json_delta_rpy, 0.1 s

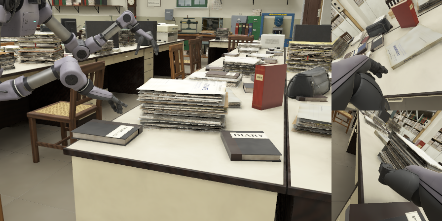R 381 -191 59, 11 12 -99, 85 50 16, 2, tips 54 89 72, 26 106 124, 5 107 125, -16 106 122, -44 119 89. L 592 425 238, 0 0 -100, -100 0 0, 96, tips 15 12 123, 26 -105 124, 5 -106 125, -16 -106 122, -40 -102 103. Camera 468 -1444 431, 12 95 -28, 99 -12 2

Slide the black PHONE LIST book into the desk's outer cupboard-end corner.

{"right": {"position": {"x": -0.3, "y": 3.1, "z": -1.2}, "rotation": {"roll": -0.2, "pitch": -0.3, "yaw": 0.9}}, "left": {"position": {"x": 0.1, "y": -0.1, "z": 0.0}}}
